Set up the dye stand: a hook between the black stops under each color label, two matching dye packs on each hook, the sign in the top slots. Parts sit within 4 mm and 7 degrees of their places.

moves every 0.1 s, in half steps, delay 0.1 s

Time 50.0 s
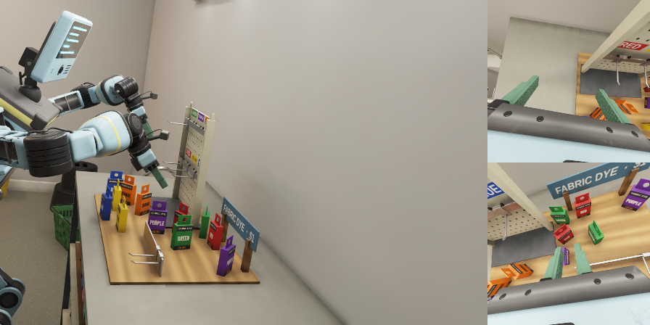C511 R455603600557578526534506406022e392573514 L420586724556582513523500403110e336563769

R510550398496500502500
R510550398496500502500
R509550400496500502500
R509550402494500501500
R509550400494500503500
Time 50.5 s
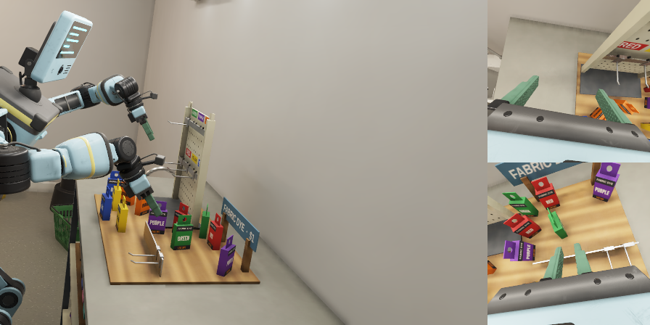C511 R458617573556580523534503406022e376581501 L420586724556582513523500403110e336563769

R507548406
R504548432498500502500
R501544464
R501526486498500500500
hold
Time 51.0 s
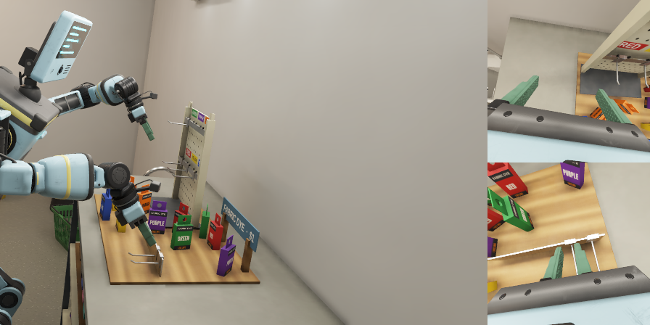C511 R459629554554581521534501406022e368584496 L420586724556582513523500403110e336563769

hold
hold
hold
R504522502
R506544503502500498500
R504552500
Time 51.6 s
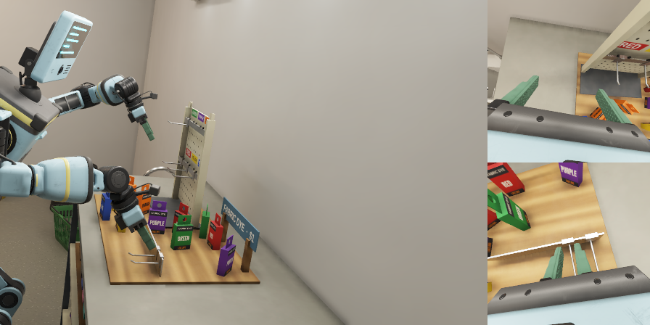C511 R459633555555581521534501406022e369584497 L420586724556582513523500403110e336563769

R500544498e504500500
R498526500
hold
hold
R500500500500500500478
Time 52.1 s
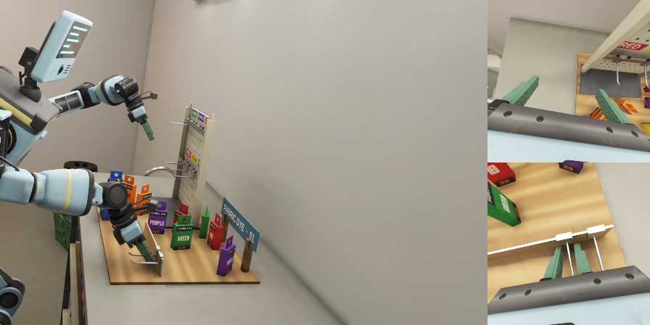C511 R460640555555581521534501406022e369584497 L420586724556582513523500403110e336562769

hold
hold
hold
hold
hold
R500476500
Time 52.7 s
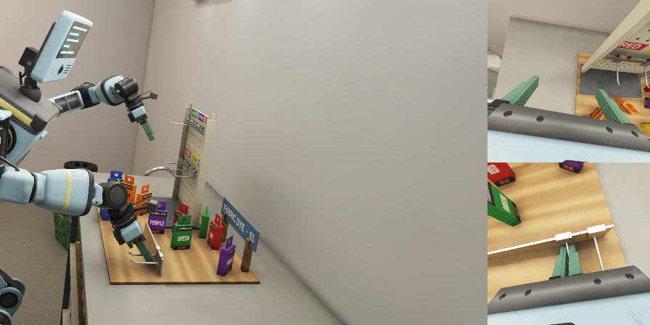C511 R460640555555581521534501406003e369584497 L420586724556582513523500403110e336562769

R502450504
R499434528
R499428554
R501432576
R498442588
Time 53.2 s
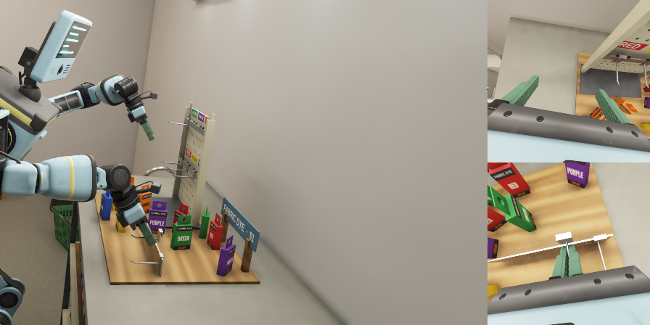C511 R459625562555580521534501406003e374582499 L420586724556582513523500403110e336562769

R495444592e559476538
R495444590e560470544
R495444590e559470552
R493446590e557468556
R495446590
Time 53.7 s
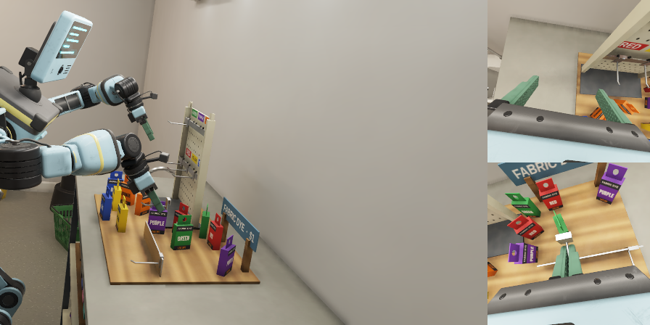C511 R458610587555581521534501406003e390574512 L420586724556582513523500403110e336562769

R495446590
R495444590
R495446590
R495444590e539458578
R495446590e534456584
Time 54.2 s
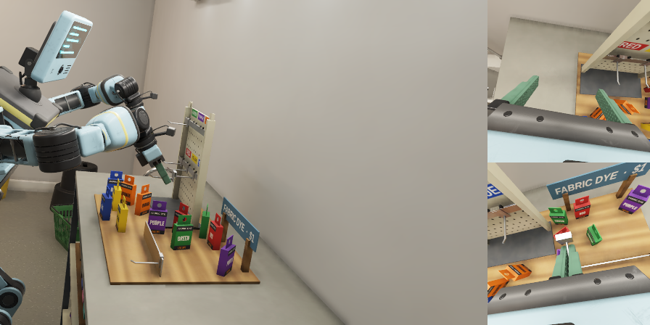C511 R457595612555581521534502406003e403565532 L420586724556582513523500403110e336563769

R496446588498500500500e528460583
R495444590e524460589
R495446590e516460588
R495444590
R495446590
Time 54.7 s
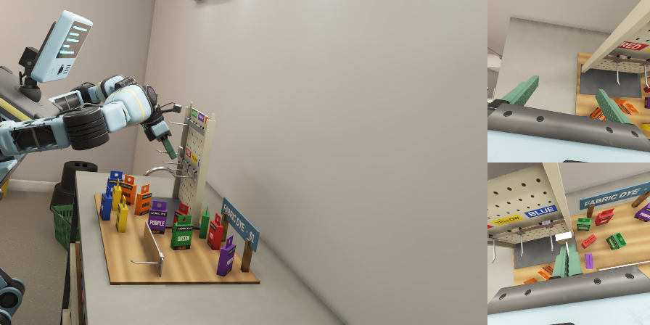C511 R456580636554581521534501406003e409554556 L420586724556582513523500403110e336563769

R495444590
R495446590
R495446590
R498450584
R505454579
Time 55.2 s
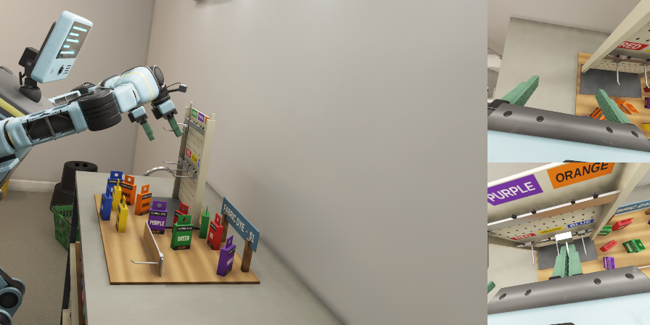C511 R455565661554581521534501406003e406545582 L420586724556582513523500403110e336563769

R519472558
R529490535
R523498512
R510500503
hold
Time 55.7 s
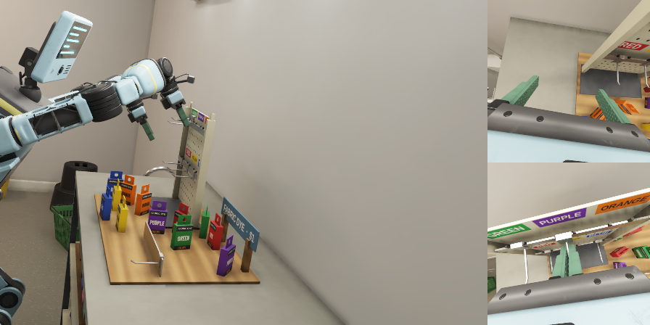C511 R459560672554581521535501406003e403545595 L420586724556582513523500403110e336563769

hold
hold
hold
R504502500500502502500
R508504505
R507508507498500502500
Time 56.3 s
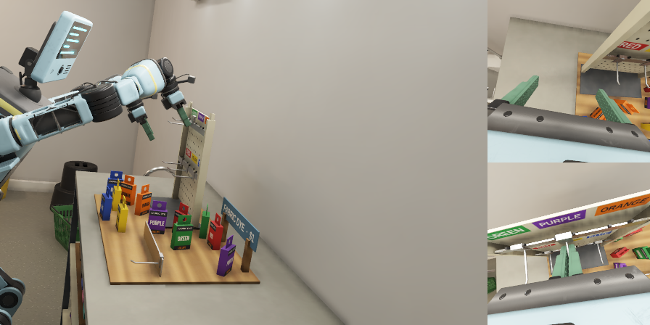C511 R460560672554582520534501406003e403545596 L420586724556582513523500403110e336563769

R506508505
R504512500
R502518498
R500520500
R500520500502500498500
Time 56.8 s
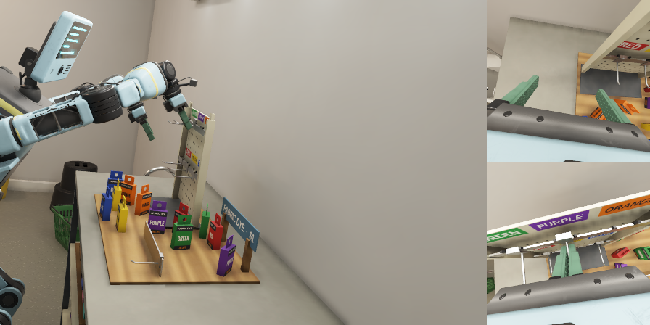C511 R461564673554582520534501406003e404547596 L420586724556582513523500403110e336563769

R500512500
hold
hold
R498500502500500500513
hold
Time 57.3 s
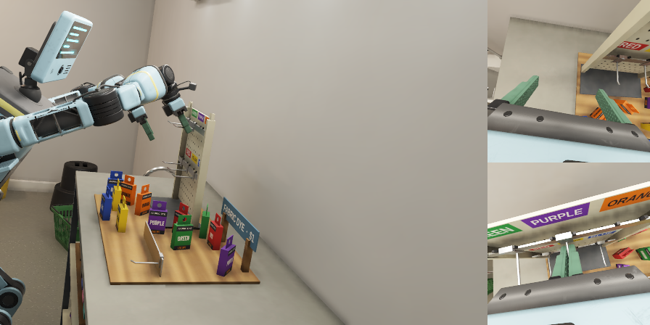C511 R461566673554581521534501406004e404547595 L420586724556582513523500403110e336563769

R500500500
hold
R500496498
R490480495
R479462490
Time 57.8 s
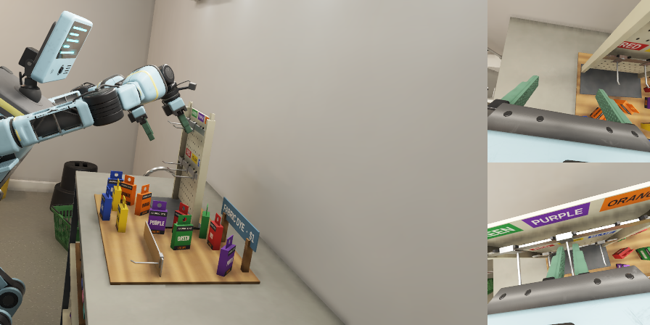C511 R460564673554581521534501406016e404547595 L420586724556582513523500403110e336563769

R474462475
R478476460500500500506
R490506437
R502534418
R507550408e522522400
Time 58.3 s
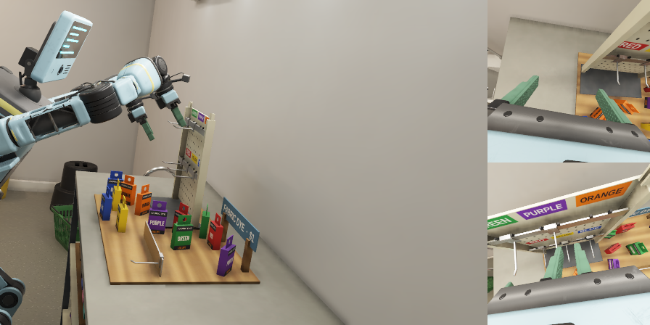C511 R456562659555581521534501406022e407545579 L420586724556582513523500403110e336563769

R507552408e514524399
R505552408
R505552408
R507552408
R507552406
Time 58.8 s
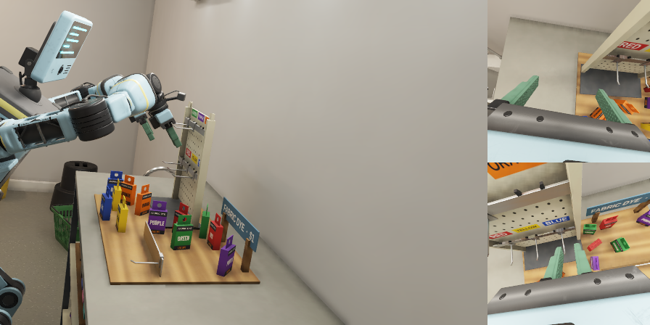C511 R458577634555581521534501406022e408554552 L420586724556582513523500403110e336563769

R505550408
R505550408
R505552406e470536415
R507550406e464532418
R507550408e461536424
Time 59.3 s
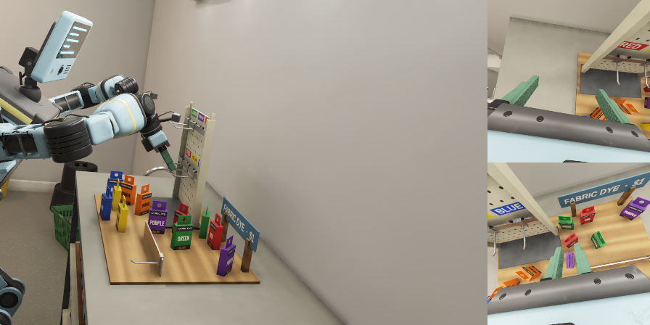C511 R459591608555581521534501406022e401564528 L420586724556582513523500403110e336563769

R507552408e457538428
R505552406e451538429
R505550406e448536435
R507550408500498502500e447532443
R507550406e443528446
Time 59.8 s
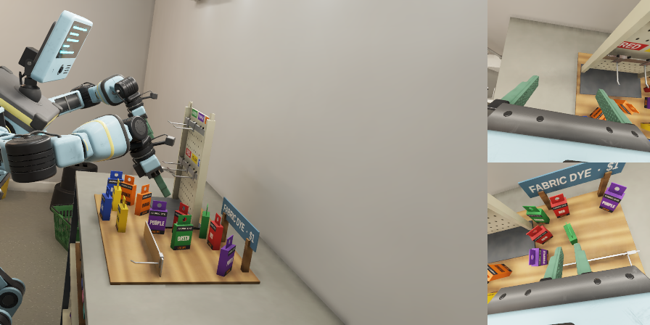C511 R460604583554581521534501406022e387574510 L420585724556582513523500403110e336562769

R505552406e442524452
R505552406
R505550408
R507552408
R507550410
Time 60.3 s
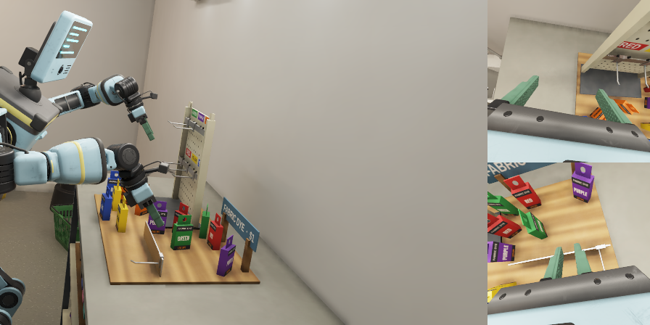C511 R462619557554581521535501406022e372581498 L420585724556582513523500403110e336563769

R506550414
R502546440
R501540468
R501524488
hold
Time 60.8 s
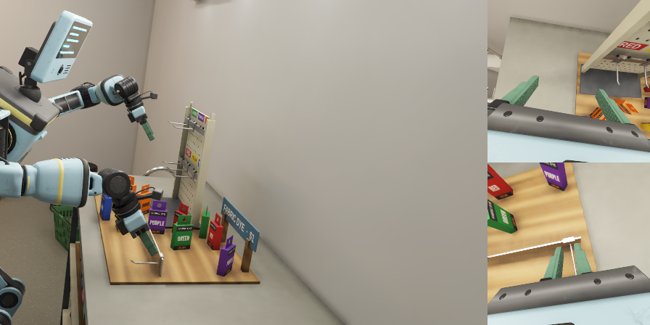C511 R463630543554581521534501406022e365583495 L420586724556582513523500403110e336563769

hold
hold
hold
R504522502
R508542503500500498500
R506550503
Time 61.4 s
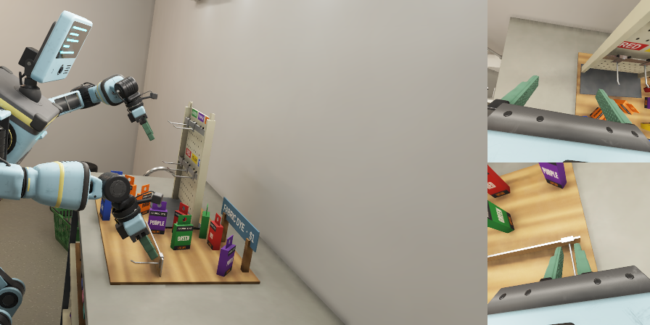C511 R463634544555581521534501406022e366584495 L420586724556582513523500403110e336563769

R502542500
R500524500
R500508500
hold
R500500500500500500478
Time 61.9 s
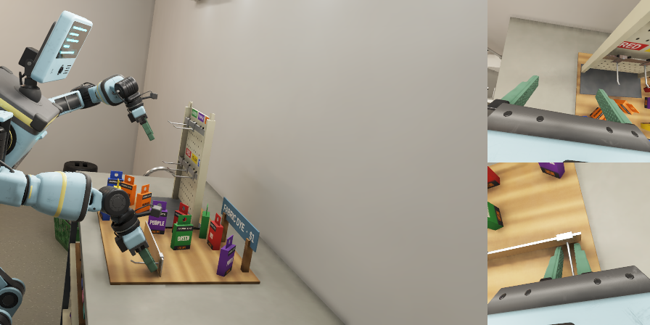C511 R464640544555581521534501406022e367585496 L420586724556582513523500403110e336563769

hold
hold
hold
hold
hold
R500474500 L497498494502508502462
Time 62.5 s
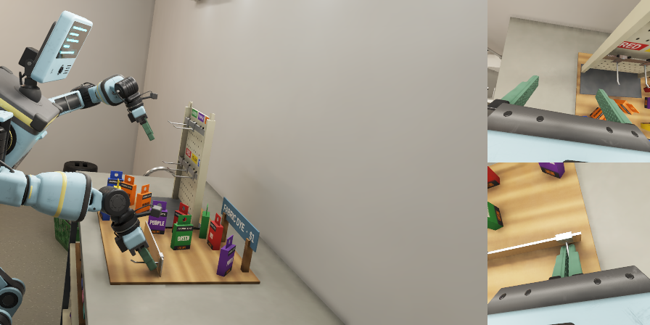C511 R464640544555581521534501406003e367585496 L420586724556582513523500403110e336563769

R500450504 L492498483502516504500
R499432528 L486508475501526508500
R501426556 L483520468501534510500
R503428577e538482518 L481526466499536508500
R500438584e544478522 L481526466499536508500
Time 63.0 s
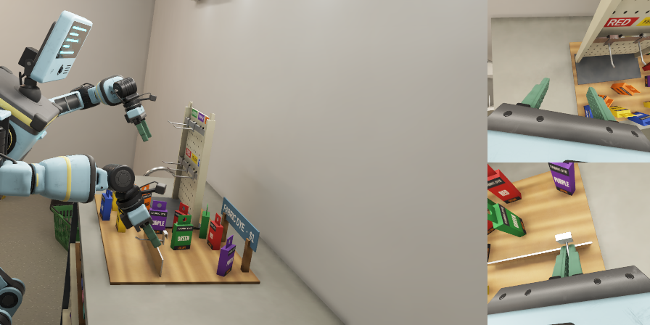C511 R464623554555581521534501406003e371582498 L416589717552585500497502400072e336564770

R500440588 L479528466499538508500
R497442590 L481528464499540506500
R499440590 L481526464498538504500
R500440588 L479524466498538504500
R500440588e552464549 L479524466498538502500
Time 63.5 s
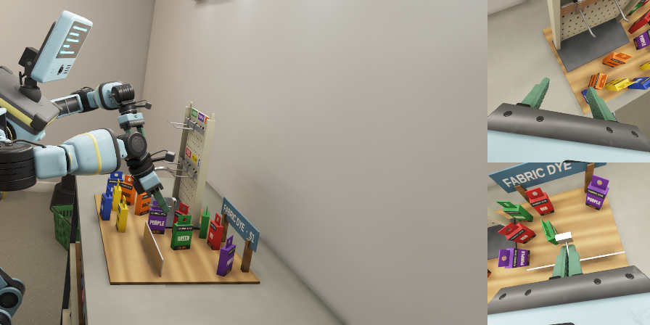C511 R463607578555581521535501406003e386576508 L411596707544588482462500408072e335569771

R498440588 L481526466496538500500
R498440588 L479526464496538500500
R498442588 L479524466496538500500
R500440588 L481524464496538498500e498510502
R500440588 L481526466494538497500
